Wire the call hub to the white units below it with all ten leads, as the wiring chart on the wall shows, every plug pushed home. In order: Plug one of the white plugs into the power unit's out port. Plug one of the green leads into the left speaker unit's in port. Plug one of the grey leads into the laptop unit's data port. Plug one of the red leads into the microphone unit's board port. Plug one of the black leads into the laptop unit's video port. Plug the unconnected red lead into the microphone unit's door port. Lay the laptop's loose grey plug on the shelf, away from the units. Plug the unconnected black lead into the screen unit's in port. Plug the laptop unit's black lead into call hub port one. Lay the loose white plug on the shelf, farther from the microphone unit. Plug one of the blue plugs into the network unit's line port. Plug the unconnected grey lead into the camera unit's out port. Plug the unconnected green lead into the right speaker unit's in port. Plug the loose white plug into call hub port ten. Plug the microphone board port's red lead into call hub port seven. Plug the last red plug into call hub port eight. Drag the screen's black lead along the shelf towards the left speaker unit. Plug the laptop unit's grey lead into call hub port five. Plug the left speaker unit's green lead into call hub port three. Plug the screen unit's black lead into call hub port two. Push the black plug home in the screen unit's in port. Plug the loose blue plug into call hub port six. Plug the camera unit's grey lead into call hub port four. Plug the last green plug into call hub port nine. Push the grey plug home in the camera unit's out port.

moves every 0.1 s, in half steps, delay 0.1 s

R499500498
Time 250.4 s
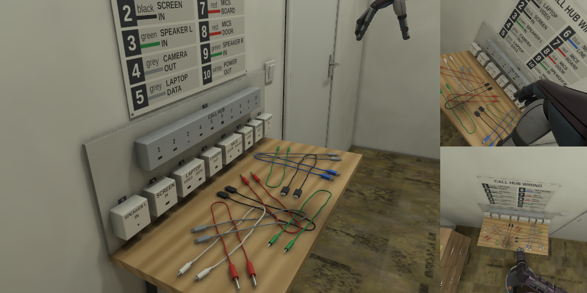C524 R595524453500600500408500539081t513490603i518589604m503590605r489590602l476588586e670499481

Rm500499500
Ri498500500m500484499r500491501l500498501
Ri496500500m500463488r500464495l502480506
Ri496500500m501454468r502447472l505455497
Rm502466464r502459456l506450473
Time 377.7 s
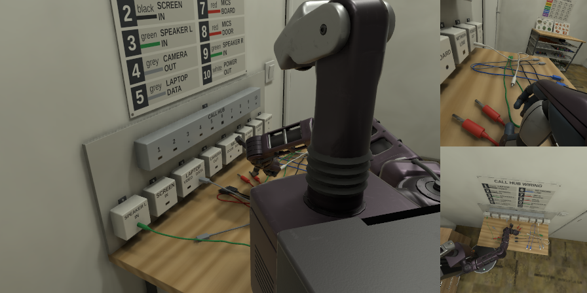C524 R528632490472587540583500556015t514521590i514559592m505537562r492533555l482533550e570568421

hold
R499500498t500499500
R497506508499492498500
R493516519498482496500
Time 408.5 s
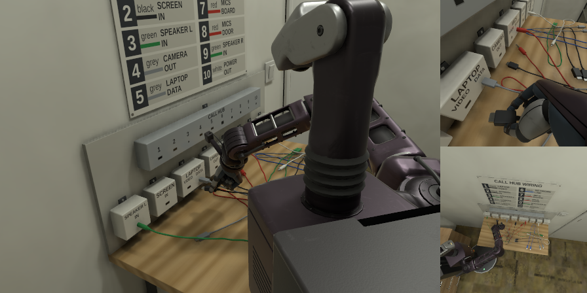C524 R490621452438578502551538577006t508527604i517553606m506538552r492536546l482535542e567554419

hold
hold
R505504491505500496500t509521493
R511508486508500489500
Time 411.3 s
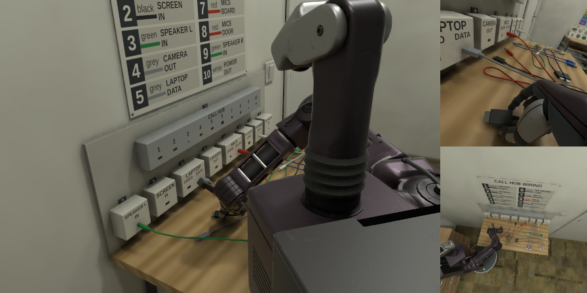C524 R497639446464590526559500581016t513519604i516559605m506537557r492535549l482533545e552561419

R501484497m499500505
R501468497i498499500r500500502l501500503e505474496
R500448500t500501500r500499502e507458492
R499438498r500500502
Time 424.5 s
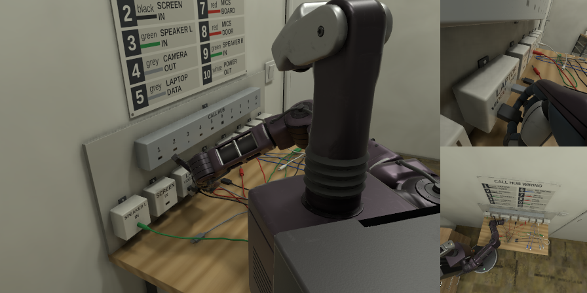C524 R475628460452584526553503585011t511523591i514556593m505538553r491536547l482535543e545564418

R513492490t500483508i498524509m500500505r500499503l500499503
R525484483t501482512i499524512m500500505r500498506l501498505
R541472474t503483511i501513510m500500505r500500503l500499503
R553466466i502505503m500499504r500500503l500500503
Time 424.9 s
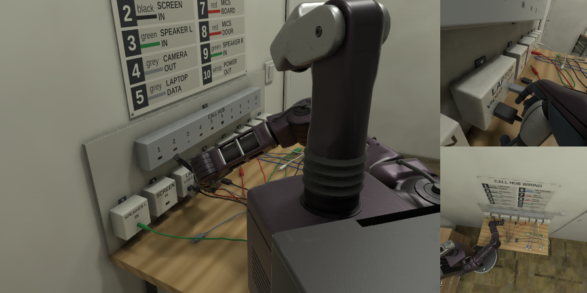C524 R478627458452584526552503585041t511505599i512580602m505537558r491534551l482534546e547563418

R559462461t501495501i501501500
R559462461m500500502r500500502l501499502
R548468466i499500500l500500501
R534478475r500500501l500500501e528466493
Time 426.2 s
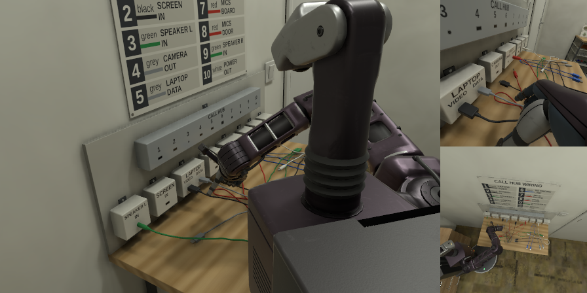C524 R494617449452584526553503585054t512494605i512585605m505537563r491534556l482533550e562550419

B545475499
B551472499
B552471500
B548474500
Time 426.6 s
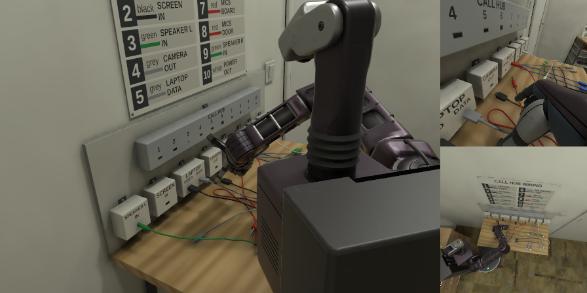C524 R500617468453584526553503585054t512494605i512585605m505537563r491534556l482533550e568550437

B540478500
B527485499
B513493500
hold
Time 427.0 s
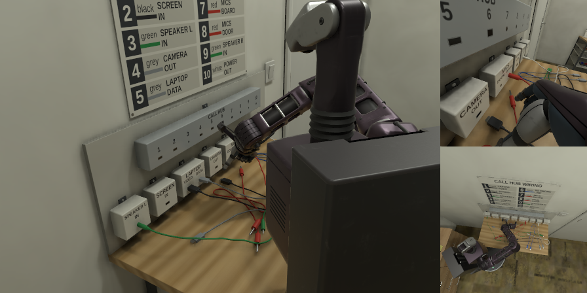C524 R505617487452584526553504585054t512494605i512585605m505537563r491534556l482533550e573550455

hold
hold
hold
hold
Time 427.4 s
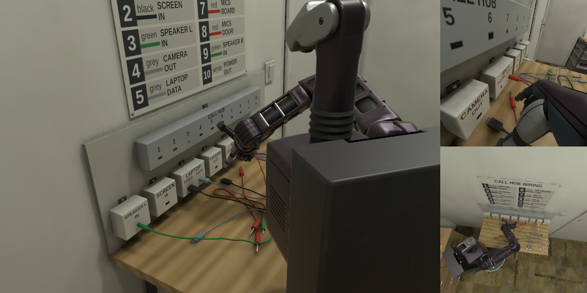C524 R505617486453584527553503585054t512494605i512585605m505537563r491534556l482533550e573550456

hold
hold
hold
R503506505495500498500
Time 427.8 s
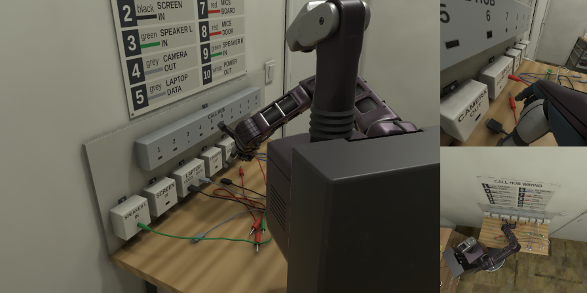C524 R505617487452584526553503585054t512494605i512585605m505537563r491534556l482533550e573550456

R512518521484502494500
R519532535472502491500
R521534539468500493500
R516524530475498499500
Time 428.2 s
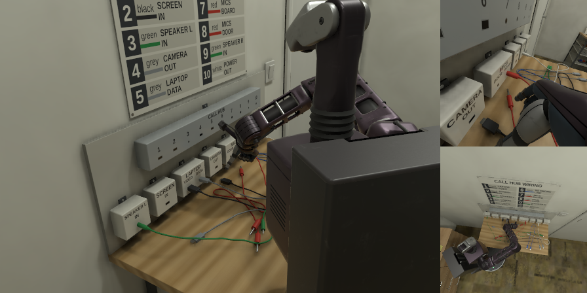C524 R508621490456588518554510584054t512494605i512585605m505537563r491534556l482533550e575552456

hold
R503500501497500499500
hold
hold
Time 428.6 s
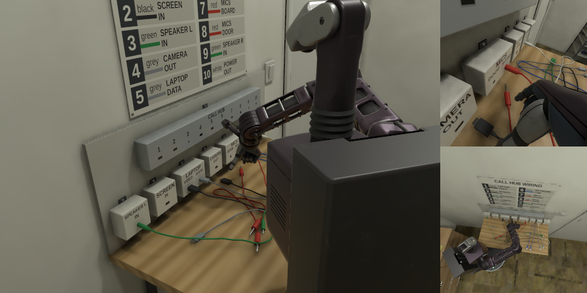C524 R510624494456590507553519583054t512494605i512585605m505537563r491534556l482533550e577555457

hold
R490510502
R482520504
R477528507
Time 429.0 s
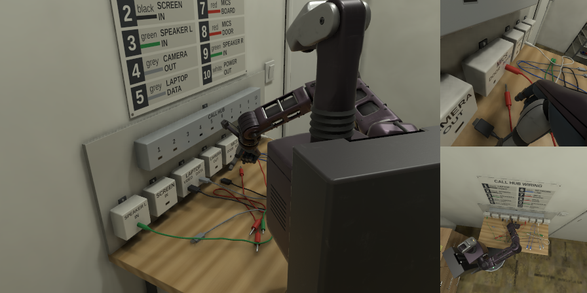C524 R509625495457590508553519582054t512494605i512585605m505537563r491534556l482533550e577555457

R477530509
R481530507
R483532506
R486534504
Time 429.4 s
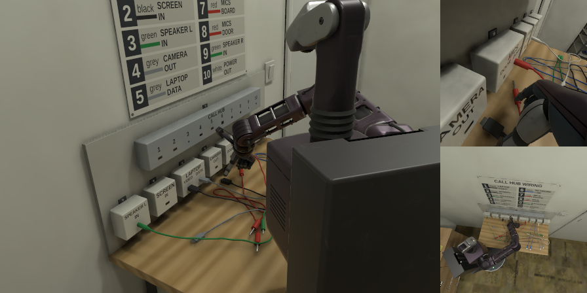C524 R505631497457590507553519582054t512494605i512585605m505537563r491534556l482533550e572560458

R494534501e494538505
R509524496e520536506
R523512491
R532502487501500502500
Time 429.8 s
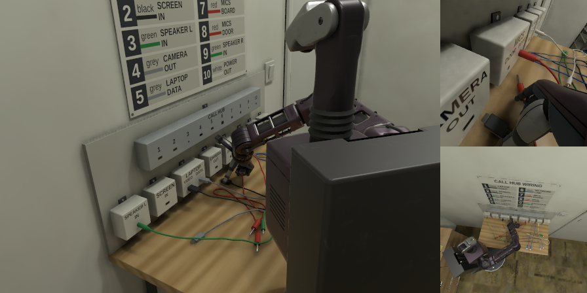C524 R505637497457590507553519582054t512494605i512585605m505537563r491534556l482533550e571567459

R533500486
R536498487
R533498486
R535498485
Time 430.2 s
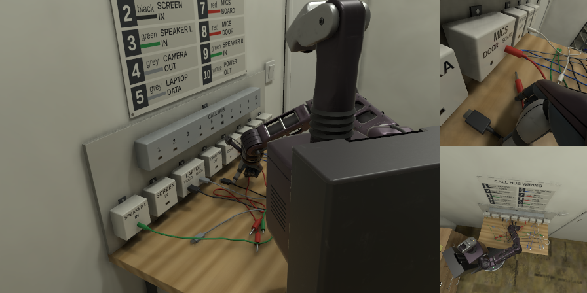C524 R511638495456589508553519582054t512494605i512585605m505537563r491534556l482533550e578567459

R535500485
R535500485
R531500485
R517500490
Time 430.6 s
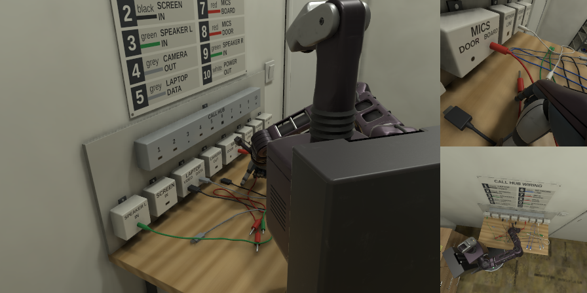C524 R519638492456589508553519582054t512494605i512585605m505537563r491534556l482533550e585566459

R506498495
hold
Rl501500500
hold
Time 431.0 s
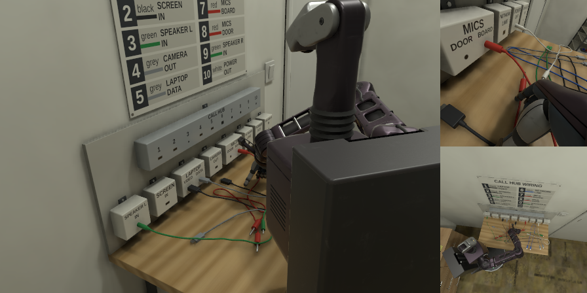C524 R521638491456589508553519582054t512494605i512585605m505537563r491534556l482533550e588565458

R492494502
R480484509
R468464517499500498500
R466440521
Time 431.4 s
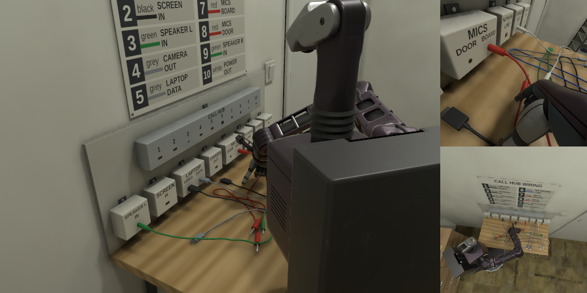C524 R519636493456590508553519582054t512494605i512585605m505537563r491534556l482533550e586565459

R472422516
R483410510
R490416502
R496434500
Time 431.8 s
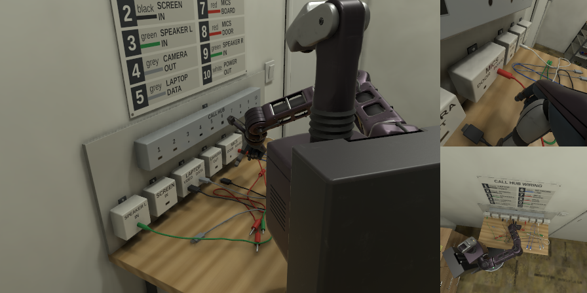C524 R514620496457590507553519582054t512494605i512585605m505537563r491534556l482533550e583557458

R497458499e501472493
R497480499
hold
hold
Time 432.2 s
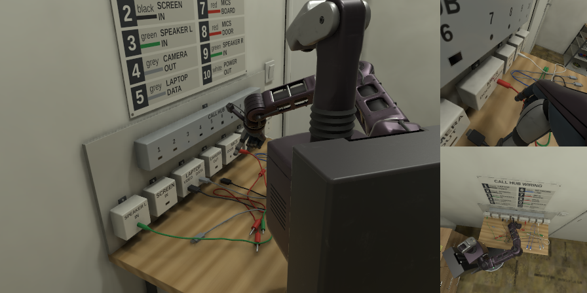C524 R514612496457590507553519582054t512494605i512585605m505537563r491534556l482533550e583552456

hold
R504492494t500505498i500493497
R509484491t500510494i500489491e507480492
R511480490t500512488i500489487e508472489
R511482490t500510488i500491489e508472489
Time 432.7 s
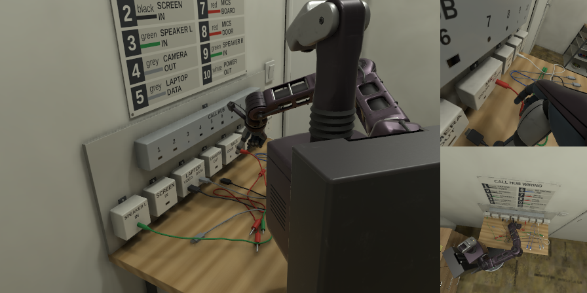C524 R515611496457590507553519582040t513502601i512574600m505537563r491534556l482533550e584550455

R506488493t501510492i501490495
R502494495t501510496i501490498
Rt501509498i501495499
Rt500504500i500495500
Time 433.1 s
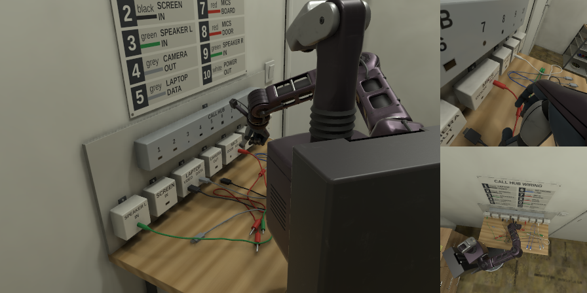C524 R516609495457590507553519582024t513514591i513563592m505537563r491534556l482533550e585546454

Rt500501500i500497500
hold
Rt500502500i500499500
R496498497t500501499i500497499
Rt501508498i502491497m500500498r500500498l500500498
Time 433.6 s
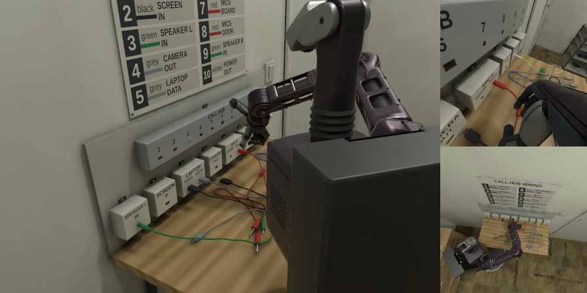C524 R516609495457590507553519582017t514518591i514558592m505537563r491534556l482533550e585546454

Rt500502499i500498499m500500499r500501500l500499500
Rt500500501i499503501m500500501l500500501
Rt500498501i499505502m500500501r500500501l500500501
hold
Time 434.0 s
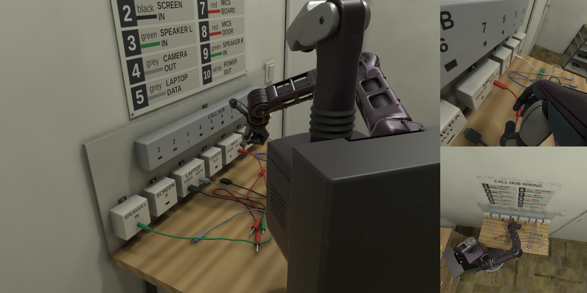C524 R516609495457590507553519582011t514522590i515555590m505537562r492534555l482533550e585546454

R498500496500498500500
R497510488499484498500
R494528474498460492500
R496546453498434487500
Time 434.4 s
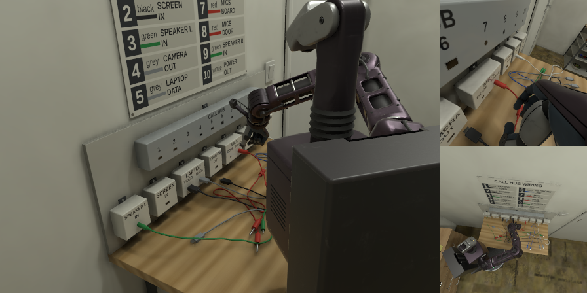C524 R516609494457590505550519584013t514521590i514557592m505537562r492534556l482533550e586547454

R496560431500410487500e538520502
R499562414504396489500
R502558402507392492500
R505550398509398496500
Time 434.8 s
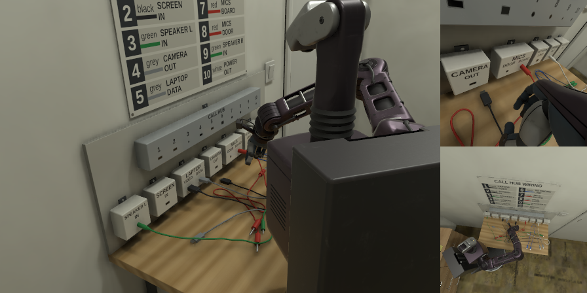C524 R516620481468593484498516599013t514521590i514558592m505537562r492534556l482533550e592551455

R506536411509416500500
R504522434506440504500
R502510462504466503500
R499502485501488502500
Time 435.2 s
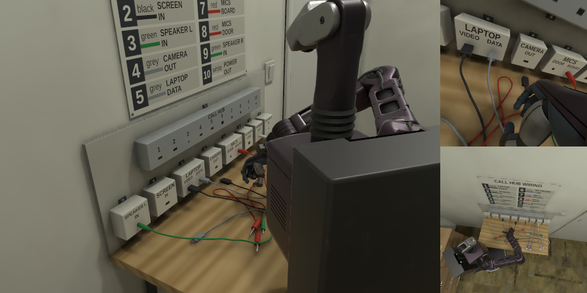C524 R517629464482595475443511582013t514521590i514558592m505537562r492534556l482533550e600555454

hold
R499500498
hold
hold
B499497505
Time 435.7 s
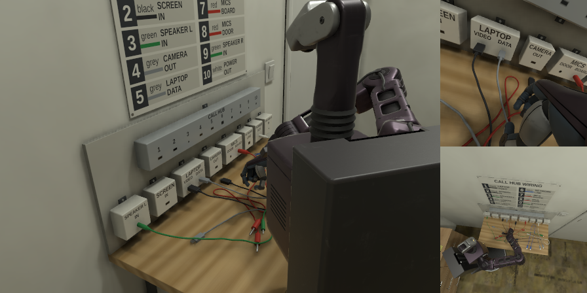C524 R518629462483595474439510578013t514521590i514558592m505537562r492534556l482533550e601556454

B498492515
B497485528
B496478539
B495472550
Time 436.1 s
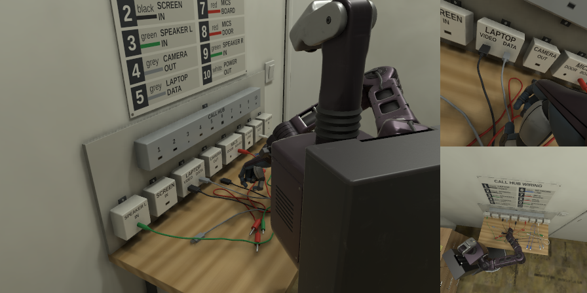C524 R516629460484595473435510575013t514521590i514558592m505537562r492534556l482533550e600556456

B495467559
B494462568
B494458575
B493456579
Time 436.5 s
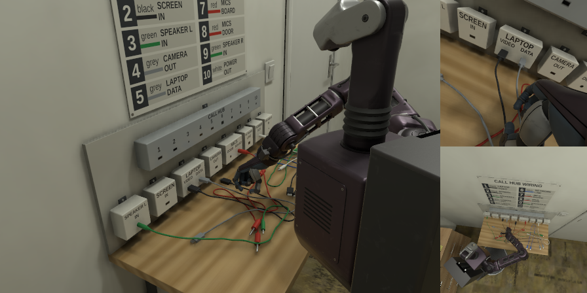C524 R513629455489595471423510563013t514521590i514558592m505537562r492534556l482533550e596556465

B493454582
B493453584
B494454583
B494456580
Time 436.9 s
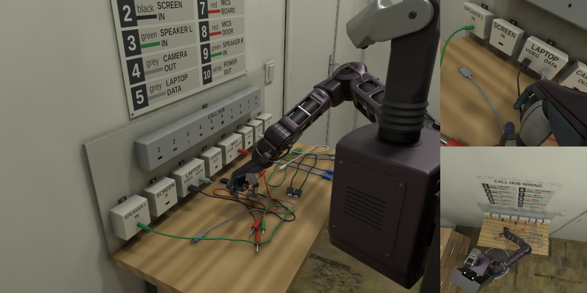C524 R510629448496595469410510543013t514521590i514558592m505537562r492534556l482533550e589556476

B494458576
B494461570
B494466562
B495471553
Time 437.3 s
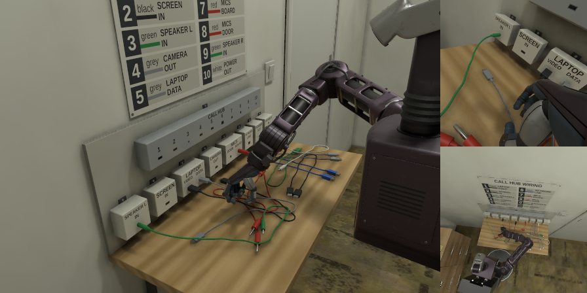C524 R508629442502595469404510526013t514521590i514558592m505537562r492534556l482533550e579556485

B496477542
B497483530
B497489519
hold
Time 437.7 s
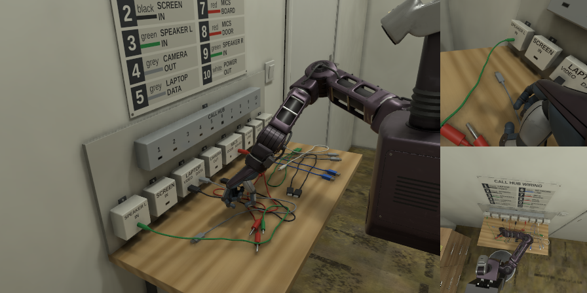C524 R508629437506595469401510512013t514521590i514558592m505537562r492534556l482533550e572556489

hold
hold
hold
hold
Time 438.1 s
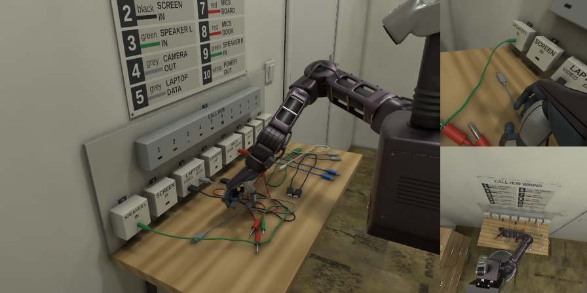C524 R508629436506595470401510512013t514521590i514558592m505537562r492534556l482533550e572556490

hold
hold
hold
R506502493501492502500
R525508479500472504500
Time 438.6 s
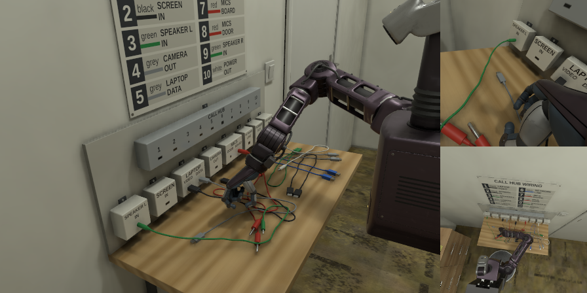C524 R508629436506595470401510512013t514521590i514558592m505537562r492534556l482533550e572556490

R548514462499450512500
R560512454499440516500
R549508463498452514500
R526502481
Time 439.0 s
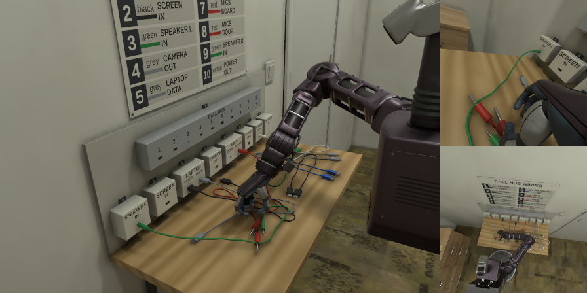C524 R517631430508596472402501478013t514521590i514558592m505537562r492534556l482533550e575558492

R507502492498494501500
hold
hold
hold
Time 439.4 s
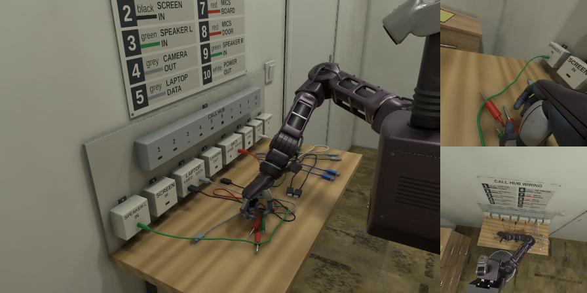C524 R519632428508595471404500473013t514521590i514558592m505537562r492534556l482533550e576558492

R495512485t500499500i500501500
R490528469502500499500
R488538461
R490536465503500501500
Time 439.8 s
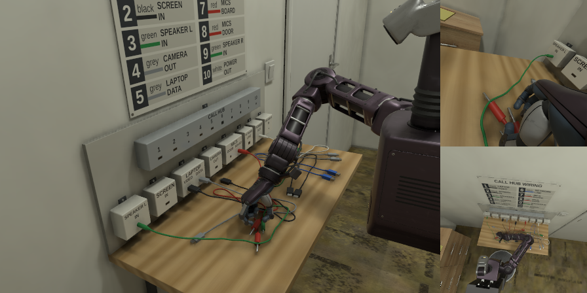C524 R518635425508596472404500473015t514521590i514558592m505537562r492534556l482533550e573562492

R493522477
R498508490
hold
hold
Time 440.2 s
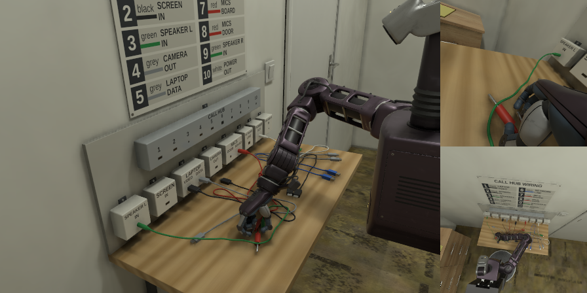C524 R516639421508596473404500473015t514520590i514558592m505537562r492534556l482533550e569568490

hold
hold
hold
R502500499
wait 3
R499504498
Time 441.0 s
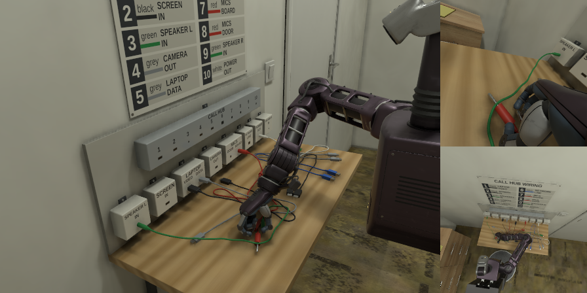C524 R517639421508596472404500473015t514520590i514558592m505537562r492534556l482533550e569568491

R498508496
R500510496
R500510496
R501512497503500501500
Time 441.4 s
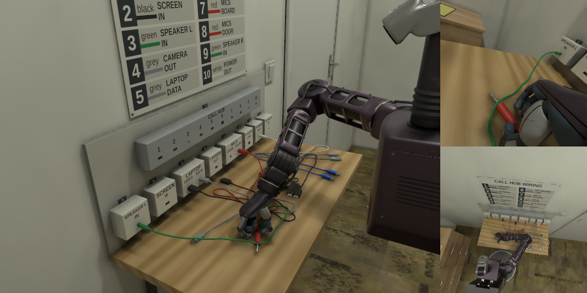C524 R516641421508596472404500473015t514520590i514558592m505537562r492534556l482533550e569570490

R499512498
R500510496
hold
hold
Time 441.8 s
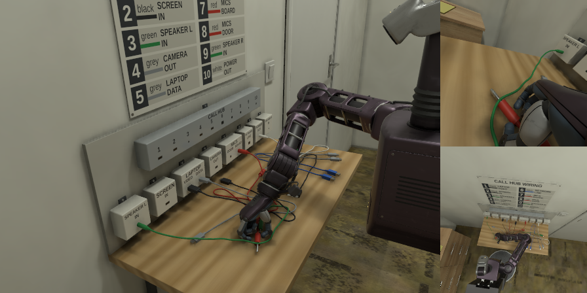C524 R516643421508596473404500473015t514520590i514558592m505537562r492534555l482533550e568572490

hold
R500500500
Rt500505500i500495500
hold
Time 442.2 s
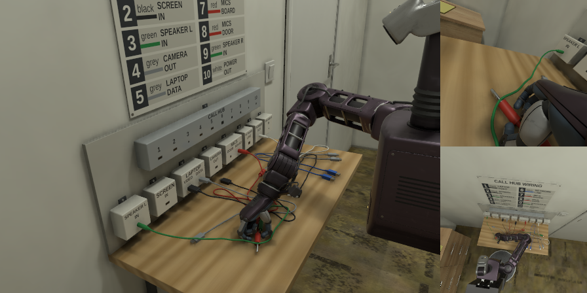C524 R516643421508596473404500473014t514521590i514558592m505537562r492534555l482533550e568572490

Ri501495500
Ri501495500
Rt500497500i500497500
Rt501506497i501492496m500500499r500500499l500500499
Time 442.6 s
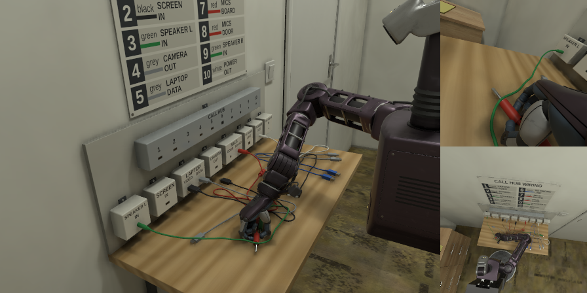C524 R516643421508596474404500473008t514524591i515552592m505537562r492534555l482533550e568572490

Rt502516492i503485490m500500497r500500497l500500498
Rt503520490i504484489l501500498
R501496506t502514493i502489493m500500497r500500498l501501498
R503490521t502513494i502489495m500500497r500500498l501501498
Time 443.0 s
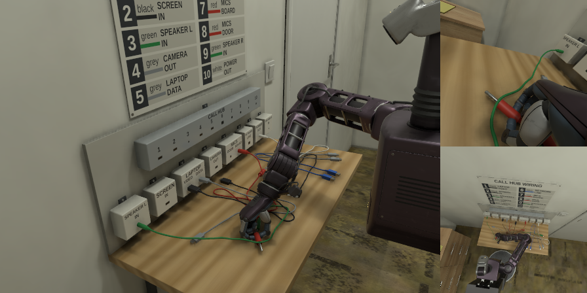C524 R516643421508596473404500473004t514527589i516549590m505537559r492534553l482533548e568572490

R506476535498500501500t502512495r500500498
R508456540t502509497i499491496m500500497r500500498l500500498
R507436532r500500498l500500498
R502422514t503510496i500489494m500500498r500500498
